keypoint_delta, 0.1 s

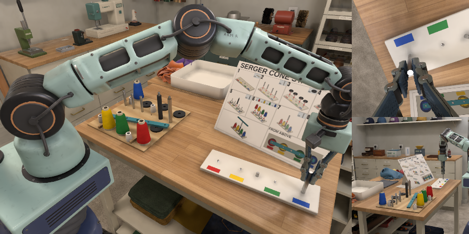R 365 507 466, 0 100 0, -80 0 59, 11. Base. Camera 597, -1 54 84, 100 3 0

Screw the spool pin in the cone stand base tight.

R500501500495500502504500498 B500500500
